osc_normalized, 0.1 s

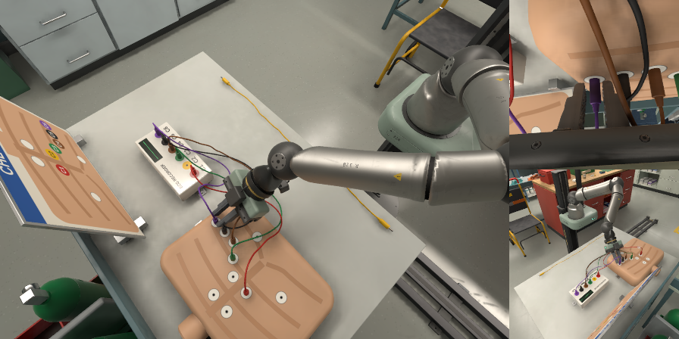R 678 -171 91, 68 -21 -70, 27 96 -2, 18. Camera 766 24 741, -32 -32 -89, -74 67 2

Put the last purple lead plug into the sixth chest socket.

[-0.007, 0.002, 0.016, 0.000, 0.000, 0.000, 0.52]
